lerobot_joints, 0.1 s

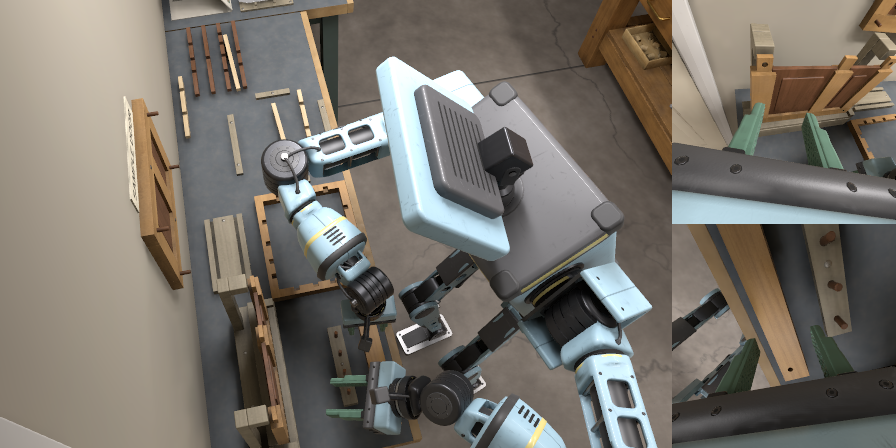R joints 116 13 -98 114 87 -81 33, 359 10 67, -1 2 -100, 93 -36 -1, 58. L joints 150 62 -114 132 -118 38 -126, 515 159 280, 69 -50 -53, -59 -81 0, 44. Torso joints 410. Base. Camera 636 384 1374, -23 -43 -87, -88 47 0
{"right_j1.pos": 116.4, "right_j2.pos": 12.9, "right_j3.pos": -98.4, "right_j4.pos": 114.4, "right_j5.pos": 86.9, "right_j6.pos": -81.2, "right_j7.pos": 32.8, "right_grip.pos": 53, "left_j1.pos": 149.8, "left_j2.pos": 61.5, "left_j3.pos": -114.2, "left_j4.pos": 131.9, "left_j5.pos": -118.5, "left_j6.pos": 38.4, "left_j7.pos": -125.9, "left_grip.pos": 40, "t1.pos": 409.6, "forward.pos": 0.0, "left.pos": 0.0, "turn_left.pos": 0.0}

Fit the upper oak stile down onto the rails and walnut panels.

{"right_j1.pos": 115.3, "right_j2.pos": 12.2, "right_j3.pos": -100.6, "right_j4.pos": 115.5, "right_j5.pos": 84.0, "right_j6.pos": -80.5, "right_j7.pos": 30.1, "right_grip.pos": 53, "left_j1.pos": 149.5, "left_j2.pos": 61.5, "left_j3.pos": -114.4, "left_j4.pos": 131.9, "left_j5.pos": -118.8, "left_j6.pos": 38.3, "left_j7.pos": -125.7, "left_grip.pos": 40, "t1.pos": 411.0, "forward.pos": 0.0, "left.pos": -0.2, "turn_left.pos": 0.0}
